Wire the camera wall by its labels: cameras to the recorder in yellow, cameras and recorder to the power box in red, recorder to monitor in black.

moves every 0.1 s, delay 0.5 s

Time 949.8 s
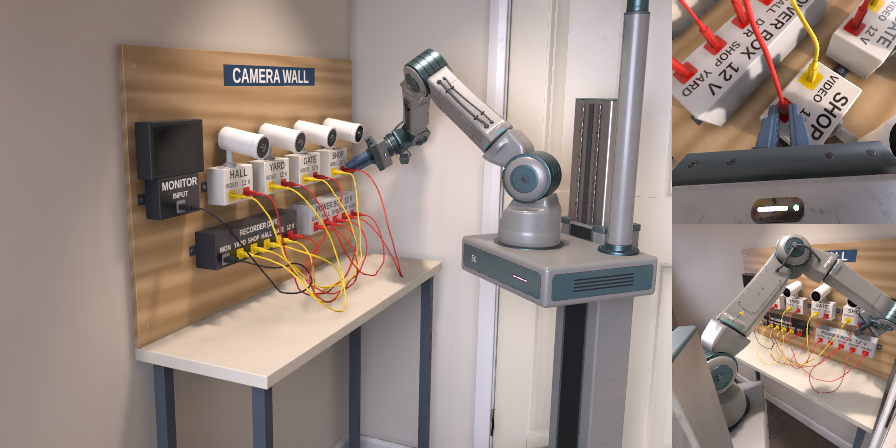C512 R512567788412547489469428438011e560498717

R495499501
R500499500
R501499499
R501499499
hold
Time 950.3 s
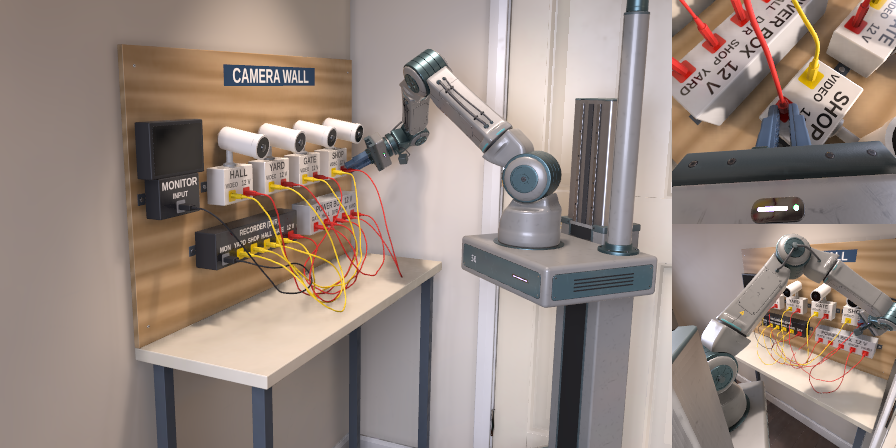C512 R511567788412547490469428438011e560498717

R501499499
R501499499500500500510
R501499499500500500509
hold
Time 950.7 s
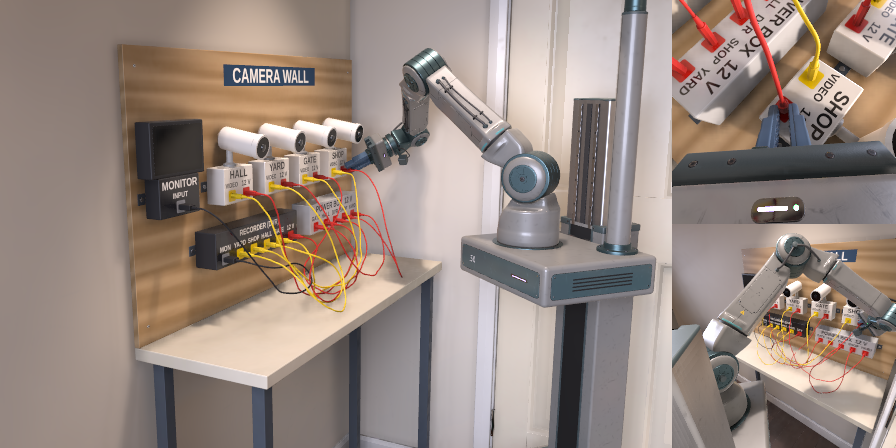C512 R511567788411546491469428438011e560497716

hold
hold
hold
R517496496
R533492490
